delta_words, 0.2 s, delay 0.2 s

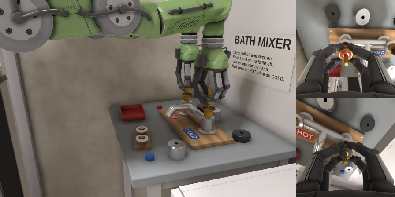R 178 218 669, 0 100 0, 67 0 -74, 6, tips 19 -11 146, 18 11 146, -18 11 146, -18 -11 145. L 137 217 822, -1 100 0, 27 0 -96, 7, tips 19 12 146, 18 -12 146, -18 -10 146, -18 11 147. Base. Camera 341, -1 30 95, 100 2 0

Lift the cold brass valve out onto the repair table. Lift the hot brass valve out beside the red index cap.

R left 1 up 3 near 1 close 6t499507497i500488495m500489495r500511495 L left 1 up 1 away 1 close 7t499492497i501512495m501512495r501487494 B500500500
